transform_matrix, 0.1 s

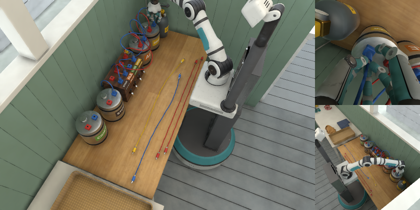R 654 -383 255, 8 -5 -100, 50 87 -1, 5, tips 0 -11 147, 36 -12 153, 6 8 147, -6 8 146, -18 -6 150. Base. Camera 66 958 1395, 20 -47 -86, -92 -38 0
matrix: -0.864 0.497 0.078 0.654 0.495 0.867 -0.051 -0.383 -0.093 -0.005 -0.996 0.255; gripper: 0.005; thumb: 0.000 -0.011 0.147; index: 0.036 -0.012 0.153; middle: 0.006 0.008 0.147; ring: -0.006 0.008 0.146; little: -0.018 -0.006 0.150
base: 0.000 0.000 0.000

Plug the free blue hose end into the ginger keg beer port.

matrix: -0.864 0.497 0.078 0.653 0.495 0.867 -0.050 -0.382 -0.093 -0.005 -0.996 0.244; gripper: 0.000; thumb: 0.000 -0.005 0.144; middle: 0.000 0.000 0.141; ring: -0.001 0.004 0.143
